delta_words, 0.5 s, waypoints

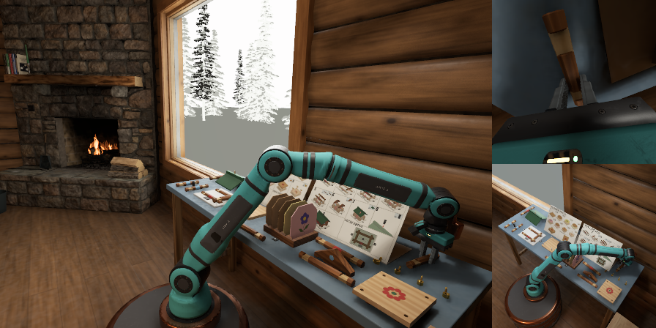R 659 522 906, 7 98 17, -44 -12 89, 23. Base. Camera 540, 1 21 98, 100 -3 0

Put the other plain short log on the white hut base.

R left 12 up 76 near 38 tipaway 0 close 23 B500500500
